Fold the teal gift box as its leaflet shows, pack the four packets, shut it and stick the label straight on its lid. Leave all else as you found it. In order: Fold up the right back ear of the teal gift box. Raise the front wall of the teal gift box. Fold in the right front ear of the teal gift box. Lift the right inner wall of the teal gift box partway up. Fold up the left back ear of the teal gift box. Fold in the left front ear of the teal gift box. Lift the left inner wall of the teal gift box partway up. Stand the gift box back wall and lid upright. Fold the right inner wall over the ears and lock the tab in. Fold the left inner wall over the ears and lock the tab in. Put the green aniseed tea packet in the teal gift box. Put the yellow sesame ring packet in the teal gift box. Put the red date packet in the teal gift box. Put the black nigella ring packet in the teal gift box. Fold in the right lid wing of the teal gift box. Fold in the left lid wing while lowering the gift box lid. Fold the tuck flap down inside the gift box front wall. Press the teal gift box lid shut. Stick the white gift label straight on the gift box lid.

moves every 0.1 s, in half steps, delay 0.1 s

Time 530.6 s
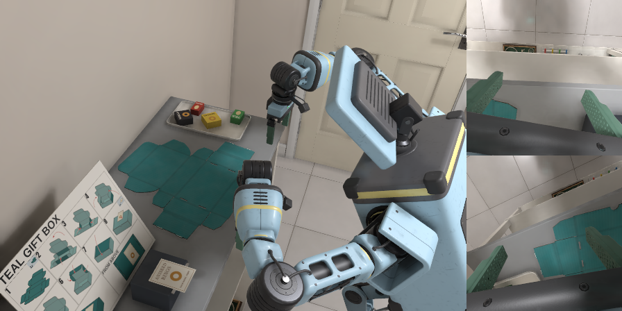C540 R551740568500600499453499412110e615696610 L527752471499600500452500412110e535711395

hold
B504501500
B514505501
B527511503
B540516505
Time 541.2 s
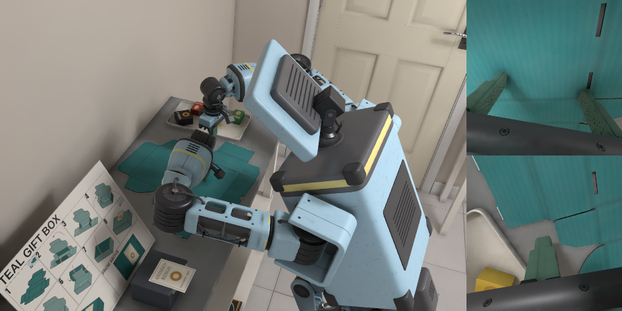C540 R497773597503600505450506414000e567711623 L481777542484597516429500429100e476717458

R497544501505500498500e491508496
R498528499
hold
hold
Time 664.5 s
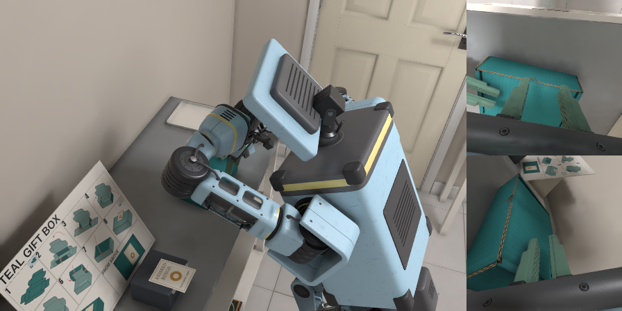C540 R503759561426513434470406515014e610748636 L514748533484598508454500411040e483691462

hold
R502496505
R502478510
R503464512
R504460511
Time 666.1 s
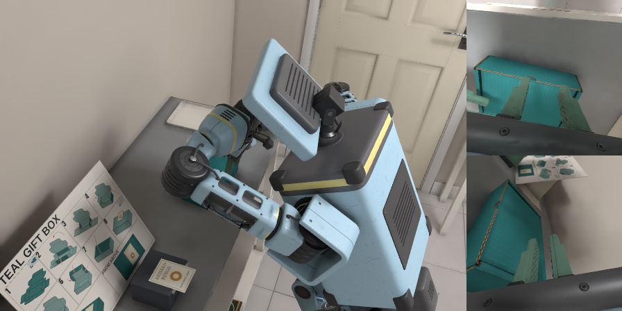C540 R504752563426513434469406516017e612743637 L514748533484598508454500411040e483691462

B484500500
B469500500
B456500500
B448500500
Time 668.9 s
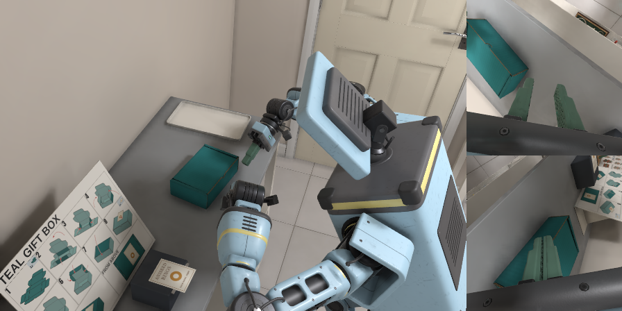C540 R524755546450558435463418456001e618732620 L512747484484581557493556418030e523715376

R486490526535494492500 L460498429528480491500
R488488532535496492500 L466496425529478494500
R489482534535496492500 L472496421529478494500
R492476536535498492500 L479496417529480494500e606524443
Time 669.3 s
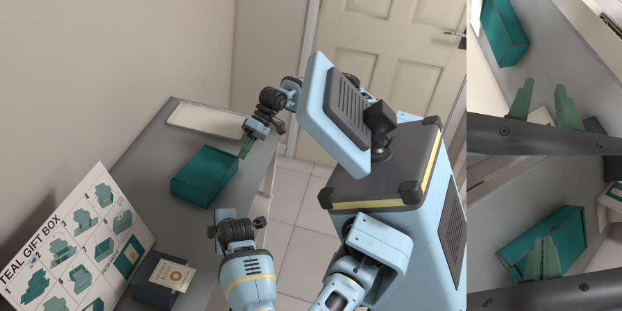C540 R520753552457576451462435434001e611722617 L503747467479567571509573433030e543722358

R492472541535500490500 L483496413530480492500e608526453
R493466543535502490500 L487496413530480492500e611530465
R495460544535502492500 L488496411528480493500e605532473
R497464540532504493500 L487496408528480493500e598536483
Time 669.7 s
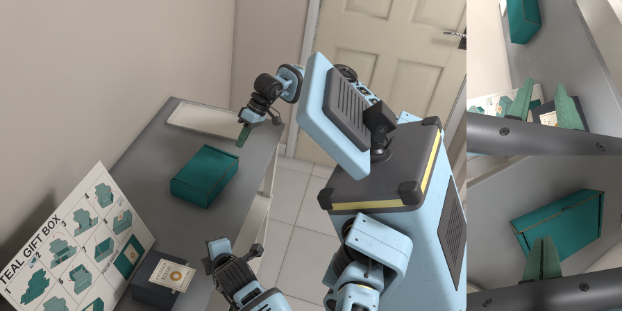C540 R519747561463589473459458419001e605712614 L499746448470551581522586454030e567728347

R498470532527504495500 L487496408528480493500e587542494
R500480520515502496500 L486502421526482492500
L486512441522486495500
L485528466517490497500
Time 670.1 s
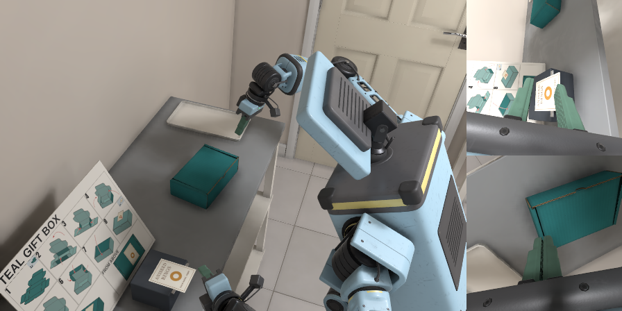C540 R518740568466594491456476414001e602704611 L497745429460535585532592477030e586737346

L483542488511492496500
L482554510505494498500
L484560526
L491540520
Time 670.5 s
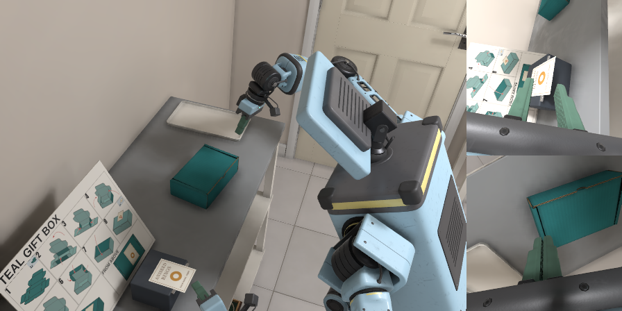C540 R518740568467594491455476414001e602704611 L493754425456528585535593488030e588741347

hold
hold
L500500500
hold
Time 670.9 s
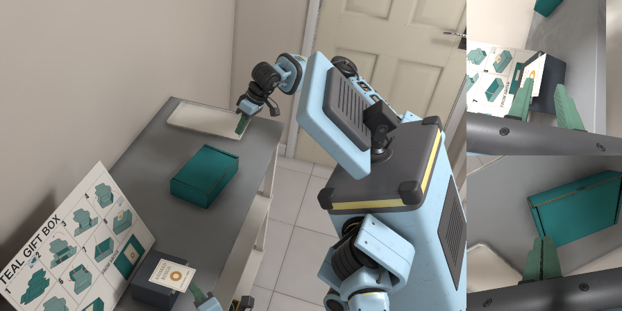C540 R518740568467594491455476414001e602704611 L492759428455528585535593488030e586742347

hold
L488502521
L477506540
L475508546
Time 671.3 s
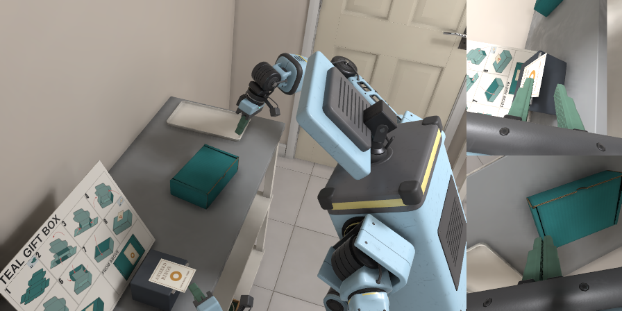C540 R518740568467594491455476414001e602704611 L491759430455528585535593488030e584741347

L478508538
L490504522
hold
hold
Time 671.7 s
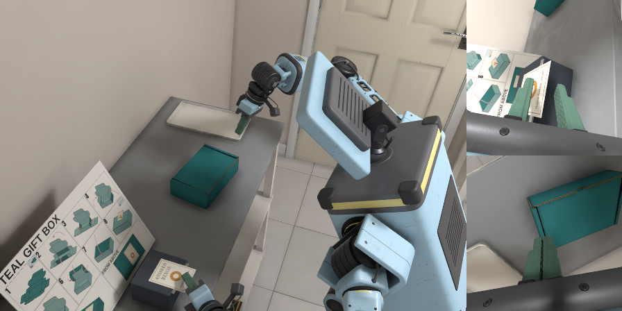C540 R518740568467594491455476414001e602704611 L486761438455528585535593488030e574738347

L500500500500502500491
hold
hold
L500500500500500500491
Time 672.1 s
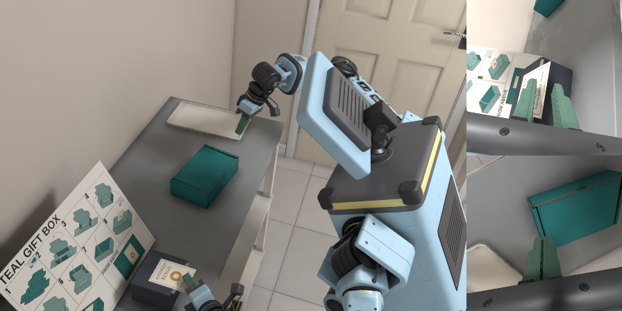C540 R518740568467594491455476414001e602704611 L486761438456528585535593488021e574739347

hold
L500500500500500500495
hold
L501504498501500498497
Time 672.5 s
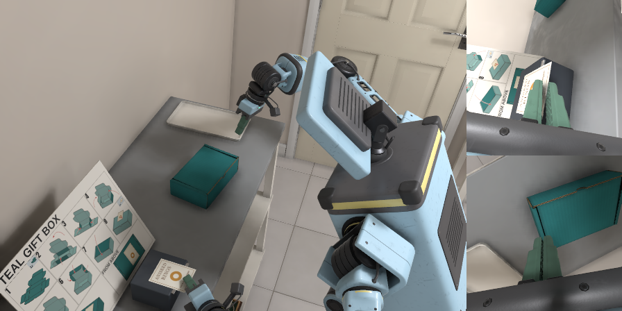C540 R518740568467594491455476414001e602704611 L486760438456528585535593488007e574739347

hold
hold
L501508498
L503488495497500497497e505496498
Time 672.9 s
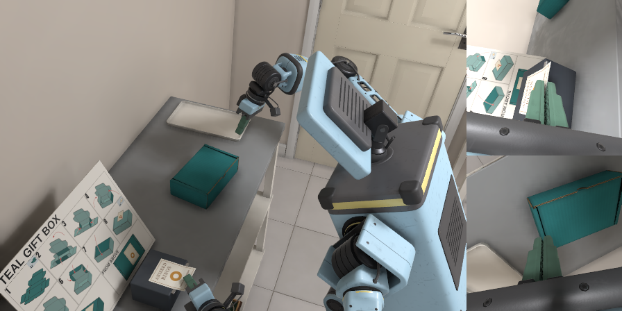C540 R518740568467594491455476414001e602704611 L486759438455526586534593489003e575739347

L504468491
L507464499
L506472520
L506482553500502500500
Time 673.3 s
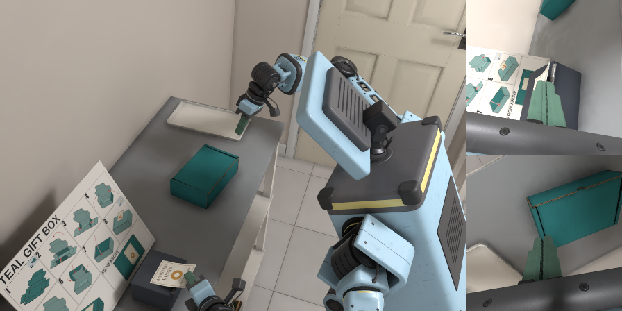C540 R518740568467594491455476414001e602704611 L487754437456528585535593488000e576738347

L511486578502504501500
L513486583
L512486580499502502500
L510488573499504502500
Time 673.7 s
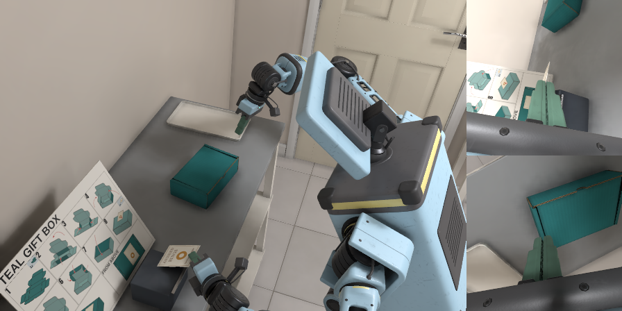C540 R518740568467594491455476414001e602704611 L489750452457527586535593488000e565730348

L509490561
L510492551502502501500
L508492545502502501500
L508492545502502501500
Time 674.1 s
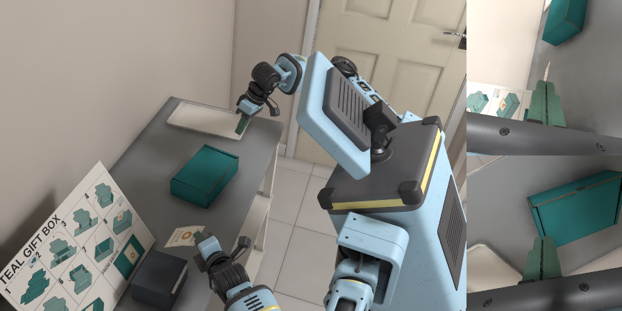C540 R518740568467594491455476414001e602704611 L491748466459527587533593487000e553724352

L508492554500502500500
L508490563500502500500
L508490568501502503500
L512490580501504503500
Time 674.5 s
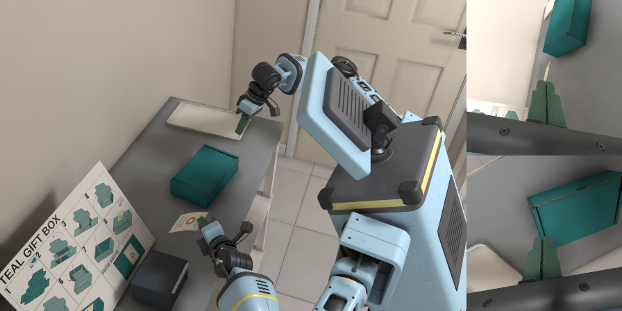C540 R518740568467594491455476414001e602704611 L493746478461526588532594487000e542725358

L516492595501504503500
L516496604501504503500e418528583
L516500604e425548591
L516502604501502503500e434562600
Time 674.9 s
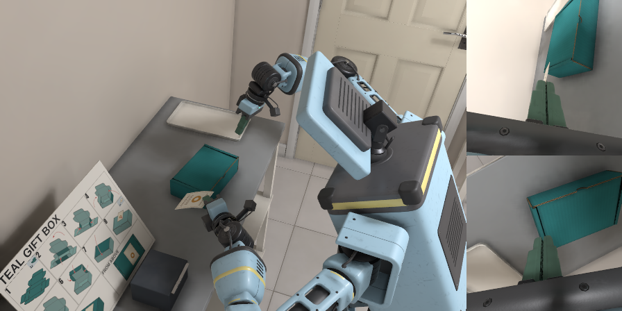C540 R518740568467594491455476414001e602704611 L496744498463525589530594486000e525728372

L518502605503504503500e446570603
L519502603503504503500e460574607
L519502603503504503500e473578611
R489502499495498497500 L518502605501504503500e483570618
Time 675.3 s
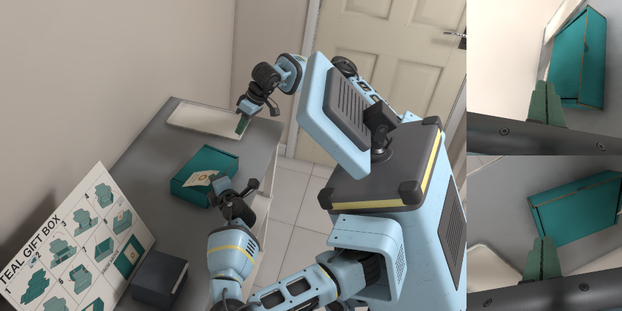C540 R518740568467594491455476414001e602704611 L499744522465523591528595487000e513743395

R478504501486496492500 L518502605501504503500
R465506499480492486500 L515504588502502505500e500542595
R455508497478492486500 L512510565504502506500e510542569
R446512488480492486500 L507528538505502509500
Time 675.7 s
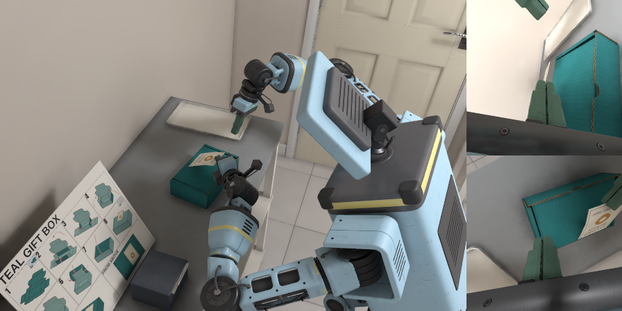C540 R514741568473594481456471415001e598706608 L502745544466521592525596487000e510755419

R441516480481494489500 L505544518506502511500
R441520471487496494500 L502534505505500509500
R447522467495498497500 L500514500
R466516478
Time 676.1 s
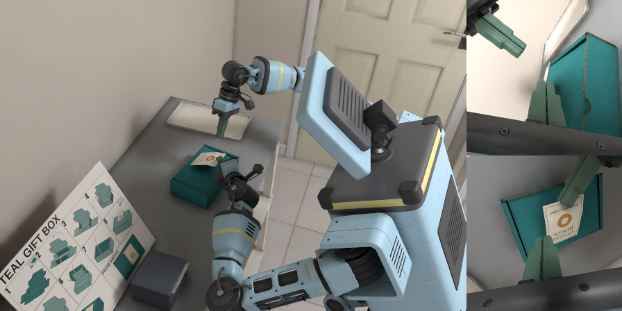C540 R501745564482593467458463417001e585710598 L503752549466516593519598490000e514764424

R488508492
L502500501
R500498500
hold
